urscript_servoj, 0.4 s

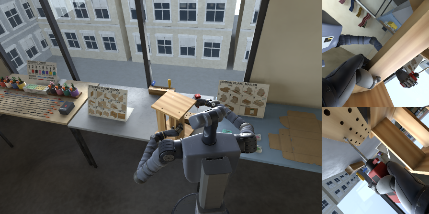R joints 52 25 -51 73 85 -24 -134, 755 -63 999, 98 18 -9, -20 94 -28, 0, tips 24 33 125, 21 47 113, 5 33 94, -8 32 94, -26 43 104. L joints -2 37 -13 110 -46 54 -9, 458 113 1001, 76 -60 25, 62 79 1, 11, tips 15 -33 124, 21 -59 125, 4 -59 125, -12 -59 121, -27 -58 109. Torso joints 717. Base. Camera -663 232 2225, 74 1 -67, -6 -100 -8
servoj([0.9060, 0.4345, -0.8907, 1.2691, 1.4752, -0.4268, -2.3427]) # right
rq_move(255) # right
set_thumb([0.024, 0.033, 0.125]) # right
set_index([0.021, 0.047, 0.113]) # right
set_middle([0.005, 0.033, 0.094]) # right
set_ring([-0.008, 0.032, 0.094]) # right
set_little([-0.026, 0.043, 0.104]) # right
servoj([-0.0392, 0.6397, -0.2202, 1.9213, -0.7987, 0.9376, -0.1552]) # left
rq_move(225) # left
set_thumb([0.015, -0.033, 0.124]) # left
set_index([0.021, -0.059, 0.125]) # left
set_middle([0.004, -0.059, 0.125]) # left
set_ring([-0.012, -0.059, 0.121]) # left
set_little([-0.027, -0.058, 0.109]) # left
set_torso([0.717])
set_base([0.000, 0.000, 0.0000])

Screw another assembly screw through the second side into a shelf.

servoj([0.9288, 0.4494, -0.8940, 1.3018, 1.4319, -0.4400, -2.2710]) # right
set_thumb([0.020, 0.054, 0.119]) # right
set_index([0.019, 0.033, 0.104]) # right
set_middle([0.006, 0.026, 0.078]) # right
set_ring([-0.006, 0.025, 0.085]) # right
set_little([-0.017, 0.036, 0.098]) # right
servoj([-0.0462, 0.6372, -0.2184, 1.9248, -0.7964, 0.9359, -0.1570]) # left
rq_move(255) # left
set_thumb([0.022, -0.083, 0.091]) # left
set_index([0.019, -0.030, 0.111]) # left
set_middle([0.005, -0.047, 0.119]) # left
set_ring([-0.012, -0.052, 0.118]) # left
set_little([-0.026, -0.056, 0.108]) # left
set_base([0.000, 0.000, -0.0001])
